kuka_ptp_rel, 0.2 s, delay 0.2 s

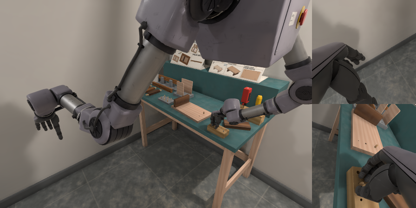R joints -38 5 89 -44 -28 75, 195 -343 55, 0 0 -100, 81 -58 0, 16, tips 15 31 124, 22 63 125, 5 63 125, -11 40 66, -27 38 59. L joints 21 20 75 22 -60 -6, 592 425 239, 0 0 -100, -100 0 0, 96, tips 15 12 123, 26 -105 124, 5 -106 125, -16 -106 122, -40 -102 103. Torso joints 698. Base. Camera -154 489 669, 65 -60 -47, -70 -72 -4

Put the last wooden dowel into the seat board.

R: GRIP(2.8)
R: SET_thumb({thumb_x 0.0, thumb_y 2.1, thumb_z -0.2})
R: SET_index({index_x -0.3, index_y -3.2, index_z 0.0})
R: SET_middle({middle_x 0.0, middle_y -3.4, middle_z 0.0})
